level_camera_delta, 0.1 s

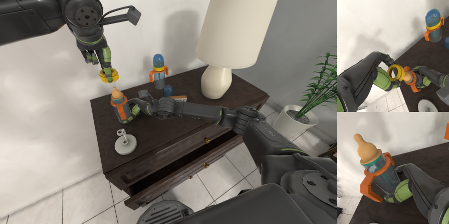R -201 432 382, -80 54 -27, -31 1 95, 58, tips 15 8 125, 24 80 125, 6 83 126, -9 40 66, -22 39 60. L -202 220 383, -7 100 -2, 43 1 -90, 50, tips 15 -14 124, 24 -79 125, 6 -79 125, -10 -43 56, -22 -42 51. Base. Camera 456, 0 73 68, 100 0 0

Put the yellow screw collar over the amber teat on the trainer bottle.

R500500500500500500480t503539491i498482497m499481495r500500498l501500497 L502522499499494500485t505458487i497523495m500521494r500500500l501501501 B500500500
